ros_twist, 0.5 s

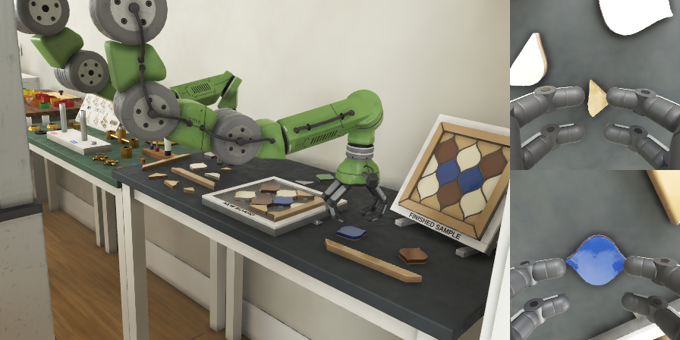R 545 -365 36, 0 0 -100, -85 53 0, 47, tips 18 -31 131, 18 32 131, -18 32 131, -18 -31 131. L 639 193 24, 0 0 -100, 70 72 0, 17, tips 18 16 131, 18 -17 131, -18 -17 130, -18 16 131. Base. Camera -346 -955 463, 67 69 -29, 72 -69 3

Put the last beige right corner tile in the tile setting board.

right_twist: {linear: {x: 0.000, y: 0.000, z: 0.000}, angular: {x: 0.00, y: 0.00, z: 0.00}}
right_gripper: {position: 0.048}
right_thumb: {thumb_x: 0.000, thumb_y: 0.000, thumb_z: 0.000}
right_index: {index_x: 0.000, index_y: 0.000, index_z: 0.000}
right_middle: {middle_x: 0.000, middle_y: 0.000, middle_z: 0.000}
right_ring: {ring_x: 0.000, ring_y: 0.000, ring_z: 0.000}
left_twist: {linear: {x: -0.001, y: -0.001, z: -0.036}, angular: {x: 0.00, y: -0.01, z: -0.01}}
left_gripper: {position: 0.017}
left_thumb: {thumb_x: 0.000, thumb_y: 0.000, thumb_z: 0.000}
left_index: {index_x: 0.000, index_y: 0.000, index_z: 0.000}
left_middle: {middle_x: 0.000, middle_y: 0.000, middle_z: 0.000}
left_ring: {ring_x: 0.000, ring_y: 0.000, ring_z: 0.000}
cmd_vel: {linear: {x: 0.000, y: 0.000}, angular: {z: 0.000}}
